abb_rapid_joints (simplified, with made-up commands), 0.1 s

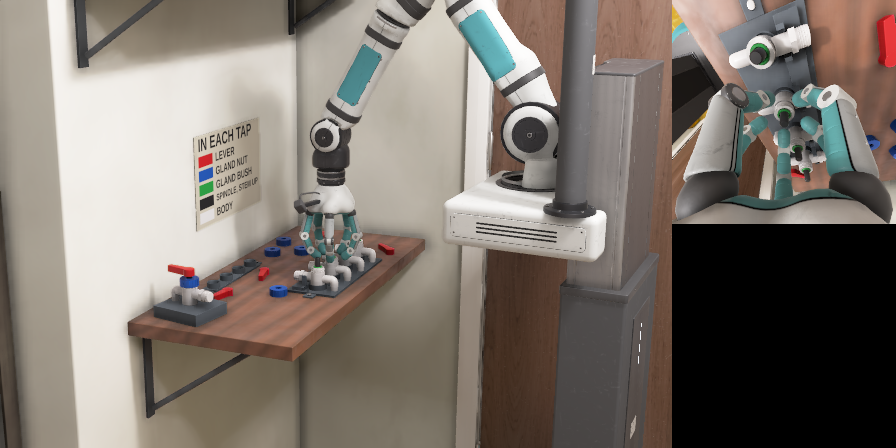R joints -6 26 125 0 29 73, 480 42 65, 0 0 -100, 40 -92 0, 45, tips 0 -31 147, 29 -10 146, 18 25 147, -18 24 147, -29 -9 147. Torso joints 705. Base. Camera -485 1873 666, 45 -86 -25, -89 -46 0
MoveAbsJ [-5.7,26.3,124.6,-0.4,29.2,72.8], v10, fine, tool0;
g_MoveTo 44.9;
Set_thumb [0.0,-30.6,146.7];
Set_index [28.7,-9.7,146.5];
Set_middle [18.4,24.8,146.9];
Set_ring [-17.5,24.1,146.6];
Set_little [-28.6,-9.5,146.9];
Set_torso [704.9];
Set_base [0.0,0.0,0.0];

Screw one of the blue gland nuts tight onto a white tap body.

MoveAbsJ [-5.3,25.1,124.3,-0.5,30.7,71.0], v50, fine, tool0;
g_MoveTo 46.3;
Set_thumb [0.0,-31.4,146.7];
Set_index [29.9,-10.2,146.5];
Set_middle [18.8,25.1,146.9];
Set_ring [-18.1,25.2,146.6];
Set_little [-29.8,-9.9,146.9];
Set_base [-0.1,0.1,0.0];
